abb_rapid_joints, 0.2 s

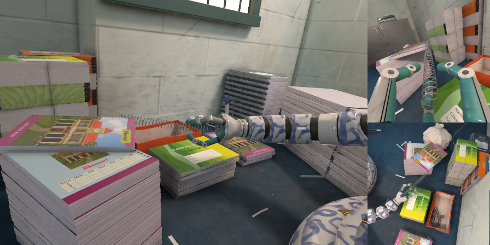R joints -22 0 17 17 140 -19 24, 663 18 224, 46 89 1, 61 -31 -73, 40, tips 0 -28 146, 25 14 146, -24 14 146. Torso joints 47. Camera 140 490 480, 73 -61 -33, -61 -78 9
MoveAbsJ [-22.0,-0.3,17.3,17.0,140.3,-18.6,24.2], vmax, fine, tool0;
g_MoveTo 40.0;
Set_thumb [0.0,-27.7,146.5];
Set_index [24.7,14.4,146.2];
Set_middle [-23.9,14.0,146.1];
Set_torso [46.5];

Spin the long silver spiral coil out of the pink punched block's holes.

MoveAbsJ [-27.8,-0.9,19.6,16.5,148.9,-17.9,54.0], vmax, fine, tool0;
g_MoveTo 40.3;
Set_thumb [0.0,-27.6,146.3];
Set_index [24.6,14.4,146.2];
Set_middle [-24.0,14.0,146.1];
